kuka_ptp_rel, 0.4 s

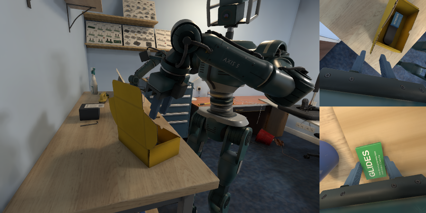R joints 63 98 -97 102 86 -56 -154, 273 -543 905, 0 -1 -100, 37 93 -1, 55. L joints 76 26 -55 68 85 -98 -40, 573 132 1122, -2 -38 -92, -98 -18 9, 36. Torso joints 499. Base. Camera 839 460 1267, -61 -74 -29, -78 62 5

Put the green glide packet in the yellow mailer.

R: PTP_REL {A1 0.44, A2 0.96, A3 1.08, A4 1.03, A5 0.14, A6 -1.52, A7 -0.01}
R: GRIP(47.5)
